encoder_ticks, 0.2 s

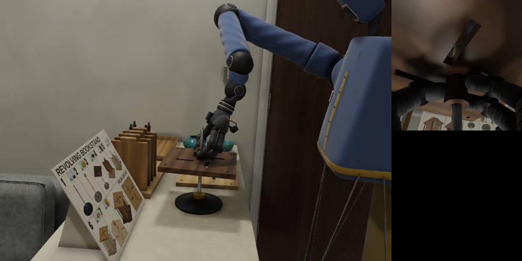R joints 114 9 -110 124 -58 -18 84, 622 180 188, 40 28 -88, -50 86 5, 21, tips 0 -24 159, 15 20 158, -15 19 162. Torso joints 654. Base. Camera 460 1403 581, 14 -96 -24, -99 -16 4
3344,2146,791,3461,1391,1845,3004,21,0,-24,159,15,20,158,-15,19,162,654,0,0,2048

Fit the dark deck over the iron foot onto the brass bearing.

3314,2139,769,3459,1404,1799,2996,6,0,-8,151,15,5,152,-15,5,153,654,0,0,2048
